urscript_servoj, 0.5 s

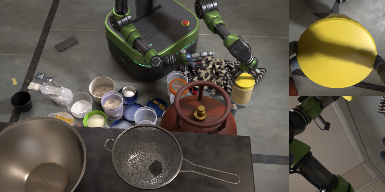R joints 4 -18 107 122 -52 96, 483 -52 365, 47 86 -20, -47 5 -88, 124, tips 0 -71 145, 12 70 146, -12 70 147. L joints -20 29 71 -37 -84 -105, 662 72 249, 7 -6 -100, 58 81 -1, 97, tips 0 57 145, 12 -58 146, -12 -57 146. Torso joints 16. Camera 1228 -1002 1708, -47 35 -81, 64 77 -4
servoj([0.0709, -0.3069, 1.8688, 2.1278, -0.9126, 1.6775]) # right
rq_move(5) # right
set_thumb([0.000, -0.071, 0.145]) # right
set_index([0.012, 0.070, 0.146]) # right
set_middle([-0.012, 0.070, 0.147]) # right
servoj([-0.3511, 0.5088, 1.2416, -0.6388, -1.4732, -1.8352]) # left
rq_move(59) # left
set_thumb([0.000, 0.057, 0.145]) # left
set_index([0.012, -0.058, 0.146]) # left
set_middle([-0.012, -0.057, 0.146]) # left
set_torso([0.016])

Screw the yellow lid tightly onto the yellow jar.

servoj([0.0714, -0.3069, 1.8685, 2.1287, -0.9139, 1.6770]) # right
rq_move(4) # right
set_index([0.012, 0.070, 0.147]) # right
servoj([-0.3512, 0.6797, 0.7073, -0.6667, -1.2477, -1.6740]) # left
rq_move(89) # left
set_thumb([0.000, 0.029, 0.145]) # left
set_index([0.012, -0.033, 0.147]) # left
set_middle([-0.012, -0.033, 0.146]) # left
